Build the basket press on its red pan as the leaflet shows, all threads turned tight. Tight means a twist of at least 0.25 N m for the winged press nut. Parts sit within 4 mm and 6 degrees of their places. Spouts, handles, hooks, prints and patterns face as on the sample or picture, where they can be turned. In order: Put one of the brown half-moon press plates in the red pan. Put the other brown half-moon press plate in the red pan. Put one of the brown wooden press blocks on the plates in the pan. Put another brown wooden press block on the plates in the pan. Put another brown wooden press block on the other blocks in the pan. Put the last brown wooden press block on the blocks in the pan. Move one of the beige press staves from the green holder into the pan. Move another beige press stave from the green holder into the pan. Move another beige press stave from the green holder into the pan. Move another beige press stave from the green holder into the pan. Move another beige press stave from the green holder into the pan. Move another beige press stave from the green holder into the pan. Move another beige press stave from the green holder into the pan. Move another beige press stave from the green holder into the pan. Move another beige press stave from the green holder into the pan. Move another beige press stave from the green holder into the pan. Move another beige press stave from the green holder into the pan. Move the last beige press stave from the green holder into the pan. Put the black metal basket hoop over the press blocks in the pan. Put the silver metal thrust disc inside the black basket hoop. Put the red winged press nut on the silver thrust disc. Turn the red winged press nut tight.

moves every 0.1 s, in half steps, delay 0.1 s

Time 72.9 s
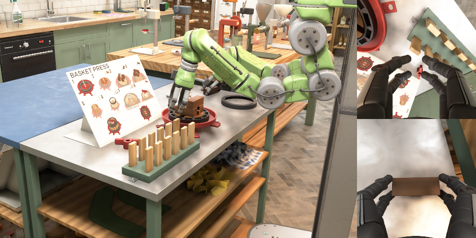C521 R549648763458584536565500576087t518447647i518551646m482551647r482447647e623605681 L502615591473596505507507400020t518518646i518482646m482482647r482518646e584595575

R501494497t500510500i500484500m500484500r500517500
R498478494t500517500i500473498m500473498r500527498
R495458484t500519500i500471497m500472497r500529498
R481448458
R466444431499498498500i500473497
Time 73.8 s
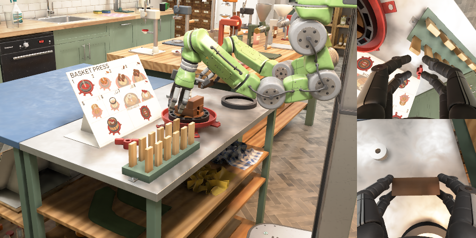C521 R539633745459584535564499576084t518448647i518548647m482549647r482448647e623601676 L502616591473596505507507400020t518518646i518482646m482482647r482518646e584595575

R454464401497496499500
R455468398e483498487 Le500498500
R457472397
R457472397498496501500
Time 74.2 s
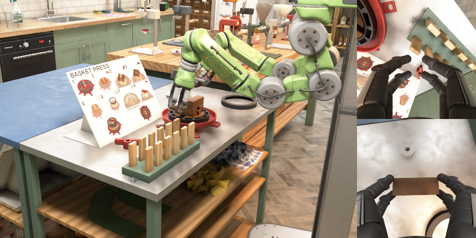C521 R528625721459585534563500578084t518449647i518548647m482549647r482448647e620599672 L502615591473596505507507400020t518518646i518482646m482482647r482518646e584595575

R458474396
R460478395499496498500
R461480397499496498500
R460480395498496501500
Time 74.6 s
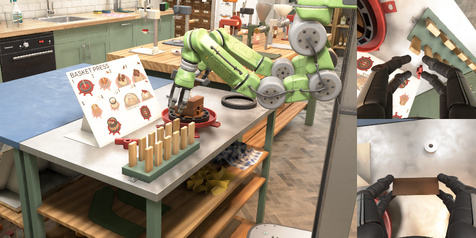C521 R519620699459585533561499579084t518449647i518548647m482549647r482448647e614597668 L502615591473596505507507400020t518518646i518482646m482482647r482518646e584595575

R462482394498496501500
R466486394498496501500
R472492392501494502500
R478498391501494502500
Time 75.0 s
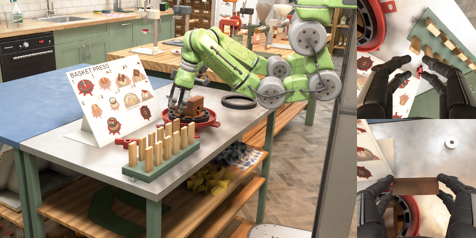C521 R510617676457585531559500581084t518449647i518548647m482549647r482448647e607594662 L502616591473596505507507400020t518518646i518482646m482482647r482518646e584595575

R492510394499494503500
R504520401499492503500
R513522423499492503500
R515520448501494502500
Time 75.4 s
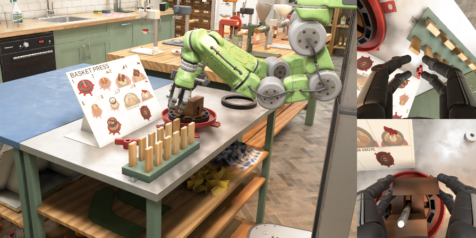C521 R508619656455584530555499583084t518449647i518548647m482549647r482448647e606595657 L502616591473596505507507400020t518518646i518482646m482482647r482518646e584595575

R510512475
hold
R503498501
R503498501498500501500
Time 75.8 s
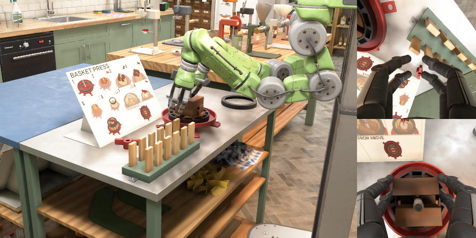C521 R510622649454584530553499585084t518449647i518548647m482549647r482448647e607596655 L502616591473596505507507400020t518518646i518482646m482482647r482518646e584595575

R503498501
hold
hold
hold
hold
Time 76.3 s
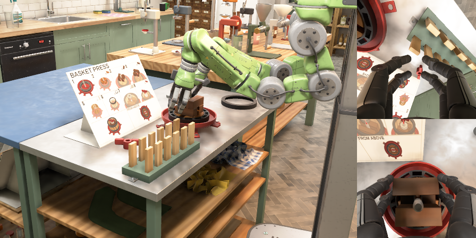C521 R510622649454584529553500585084t518449647i518548647m482549647r482448647e607596655 L502616591473596505507507400020t518518646i518482646m482482647r482518646e584595575

R502498503
hold
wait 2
R509506499
R513512499
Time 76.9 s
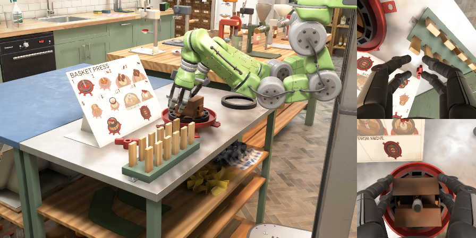C521 R510623649454584529553500585084t518449647i518548647m482549647r482448647e608597655 L502616591473596505507507400020t518518646i518482646m482482647r482518646e584595575

R511512498
R504508500
R503506501
R503506501497500499500
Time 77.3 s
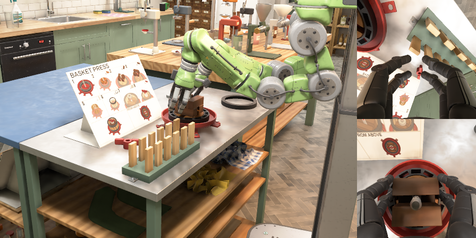C521 R511624649453583530553500585084t518448647i518548646m482548647r482448647e609597655 L502615591473596505507507400020t518518646i518482646m482482647r482518646e584595575

hold
hold
Rt500513500i500480499m500480499r500522500
R503508501t500505500i500493500m500493500r500507500
Rt500499500i500501500m500501500r500499500
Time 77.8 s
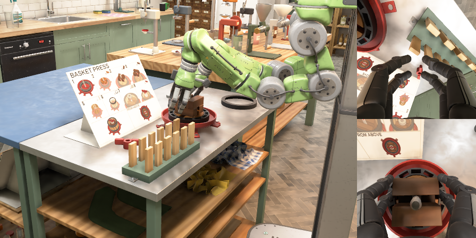C521 R511624649453583529553500585085t518448647i518549646m482549647r482448647e609598655 L502616591473596505507507400020t518518646i518482646m482482647r482518646e584595575

Rt500499500i500501500m500501500r500499500
Rt500498500i500501500m500502500r500498500 L505500504498496501500
R501498502t500498500i500502500m500502500r500498500 L509504506499490503500
R503484501t500495500i500507500m500506500r500495500 L514508510499486503500
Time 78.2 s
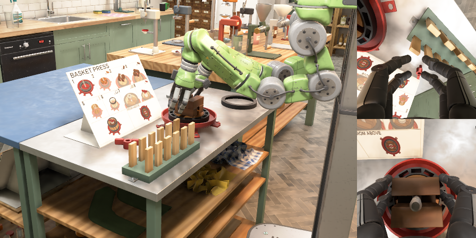C521 R511625649454584529553500585089t519446647i518551646m482551646r482446647e609598656 L502616591472596504509507401020t518518646i518482646m482482647r482518646e584595575

R503468501i500508500m500507500r500494500 L516508511498484504500
R502456503500502500500i500506500r500497500 L516508511498482504500
R502454511499504498500i500502500 L517510513498482504500
R504460528498512497500t500501500m500501500r500501500 L516512514498482504500
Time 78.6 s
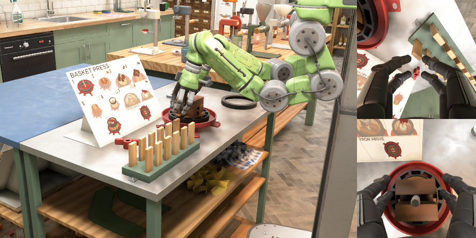C521 R512617650454584529554501584101t519441647i518558646m482558647r482441647e607594655 L505618593469595499522506403020t518518646i518482646m482482647r482518646e588599576

R509470549497520495500 L516512514498482504500
R516484566496526493500 L516510514498482504500
R521494579493530493500t500503500i500497500m500497500r500503500 L517510513497482502500
R530504585493532493500t500505500i500495500m500495500r500505500 L517510513497482502500
